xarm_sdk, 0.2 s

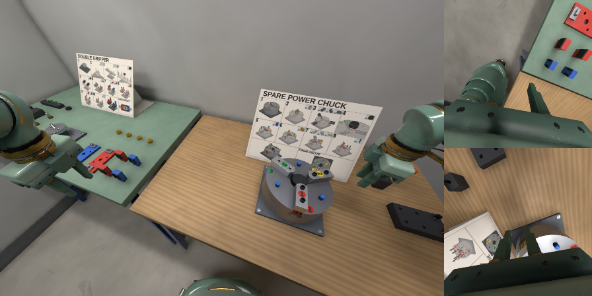R 396 -418 155, 1 0 -100, -88 48 -1, 26. L 348 376 197, -1 0 -100, 99 -17 0, 42. Base. Camera 152 0 538, 69 1 -72, 1 -100 0
right.set_servo_cartesian([396.2, -418.2, 154.6, -179.7, 0.1, -118.8])
right.set_gripper_position(204)
left.set_servo_cartesian([347.5, 375.6, 196.7, -179.7, 0.2, 80.4])
left.set_gripper_position(321)
base.move(0.0, 0.0, 0.0)

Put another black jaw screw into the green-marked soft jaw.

right.set_servo_cartesian([376.4, -462.8, 140.5, -179.7, 0.1, -102.9])
left.set_servo_cartesian([347.9, 376.0, 196.4, -179.7, 0.2, 80.4])
base.move(0.0, 0.1, 0.0)
